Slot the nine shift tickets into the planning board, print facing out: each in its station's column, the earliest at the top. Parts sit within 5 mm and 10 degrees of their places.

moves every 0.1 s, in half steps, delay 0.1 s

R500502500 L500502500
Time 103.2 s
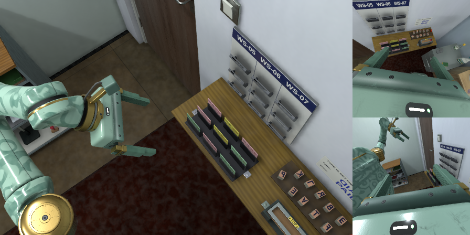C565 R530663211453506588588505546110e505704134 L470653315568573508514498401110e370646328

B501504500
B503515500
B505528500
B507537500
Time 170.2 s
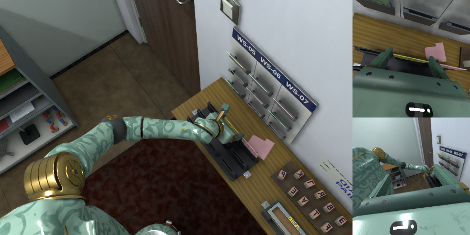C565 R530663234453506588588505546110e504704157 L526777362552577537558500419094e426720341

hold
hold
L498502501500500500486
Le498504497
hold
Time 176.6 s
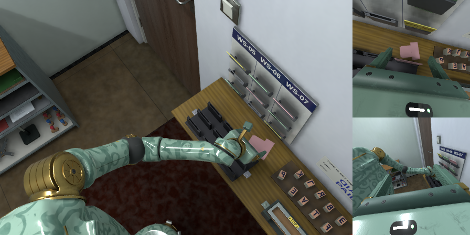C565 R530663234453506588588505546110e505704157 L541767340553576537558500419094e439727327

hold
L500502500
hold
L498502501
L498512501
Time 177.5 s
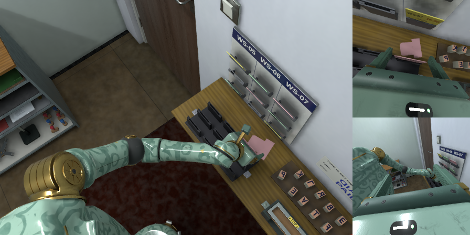C565 R530663234453506588588505546110e505704157 L541774340553576537558500419094e439727326

L499520498498500501500
L499512498
L500504500
hold
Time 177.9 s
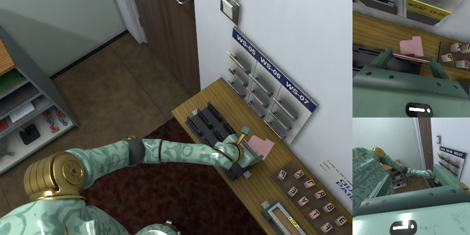C565 R530663234453506588588505546110e505704157 L541777340552577537558499419094e440728326

L498500501500500500486
hold
L500502500
hold
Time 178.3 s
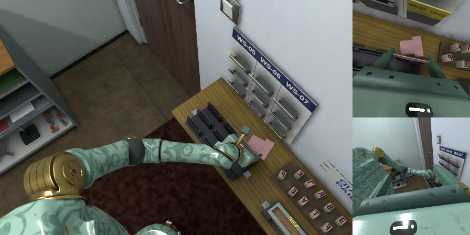C565 R530663234453506588588505546110e505704157 L541776340552577537558499419083e440727326

hold
hold
L499488498
L499470498
L500454500
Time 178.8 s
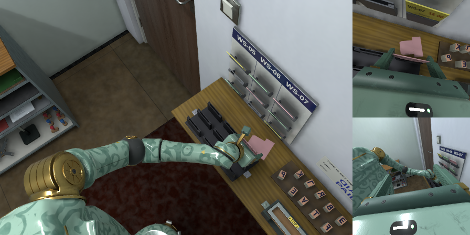C565 R530663234453506588588505547110e505704157 L541773340552577537558499419083e439727326

L500444500
L498434501
L496426508502500499500e502494506
L486422531502500496500
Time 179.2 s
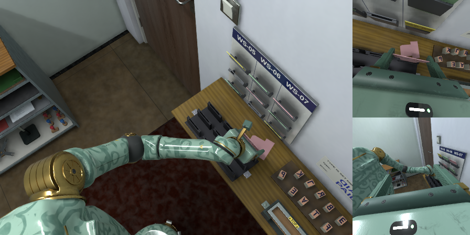C565 R530663234453506588588505547110e505704157 L540762340552577537558499419083e439726328

L476420557504500492500
L467428577506500485500
L463436585509500480500
L461444592512502473500e427472555
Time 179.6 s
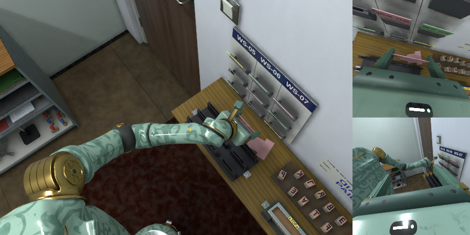C565 R530663234453506588588505547110e504704157 L534744356560569540558497419083e430722338

L462448594512502470500e420470550
L462452597512502470500e423464548
L462454597512502473500e429460543
L466458596510500477500
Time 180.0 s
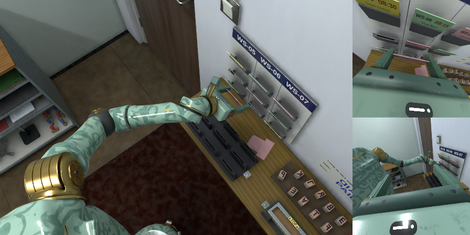C565 R530663234453506588588505546110e505704157 L526734376573552544556492418083e414715348

L472466591509500483500
L484478579506500488500
L496488562
L507500541
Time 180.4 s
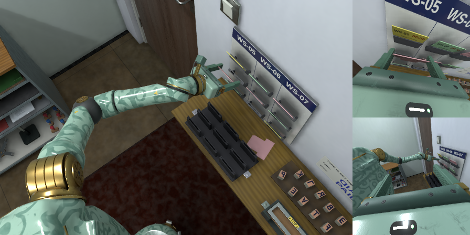C565 R530663234453506588588505546110e505704157 L522728393577543546555490417083e408707354

L512506521
L506506508
L501504502
hold
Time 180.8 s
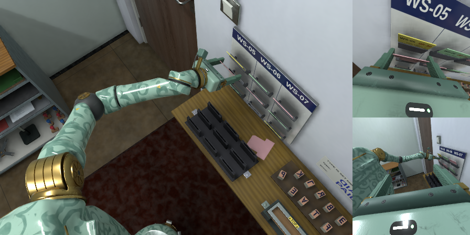C565 R530663234453506588588505546110e505704157 L524729396577543546555490417083e410706355

hold
hold
hold
L499502498
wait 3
L501506502
L504510505
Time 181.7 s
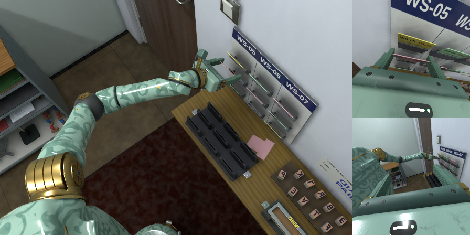C565 R530663234453506588588505546110e505704157 L524729396577544546555490417083e411706355

L505512506
L503512508
L503510508
L501510507
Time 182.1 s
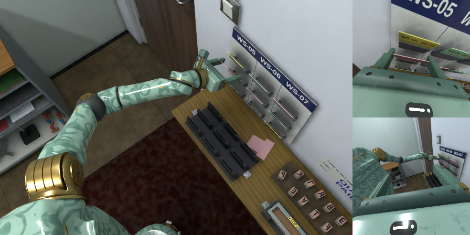C565 R530663234453506588588505546110e505704157 L525731397577544546555490417083e412706354

L504516505504498502500
L508522501508496504500
L514532502509494505500
L517542505508494507500e531530475
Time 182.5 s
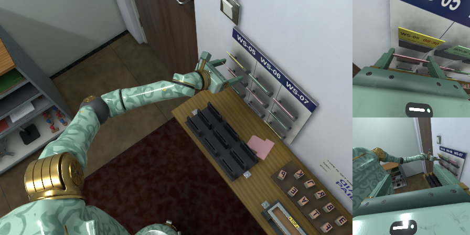C565 R530663234453506588588505546110e505704157 L526735398576543549557494418083e414709353

L516546508e530526476
L513542507503498500500e523516484
L508526504e512508493
Le504502499
